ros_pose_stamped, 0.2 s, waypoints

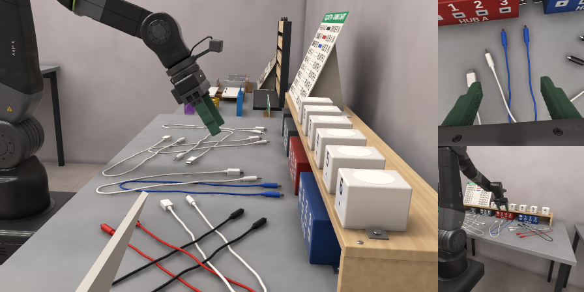R 560 -48 145, 52 -1 -85, -2 -100 0, 70. Base. Camera 642 -938 362, -8 96 -28, 100 9 1
pose: {position: {x: 0.5597, y: -0.0479, z: 0.1449}, orientation: {x: 0.963, y: -0.008, z: 0.270, w: 0.004}}
gripper: {position: 0.0698}
base: {forward: 0.0000, left: 0.0000, turn_left: 0.000}

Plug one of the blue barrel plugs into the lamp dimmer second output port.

pose: {position: {x: 0.5676, y: -0.0366, z: 0.1483}, orientation: {x: 0.959, y: -0.008, z: 0.282, w: 0.002}}
base: {forward: 0.0001, left: 0.0002, turn_left: 0.000}
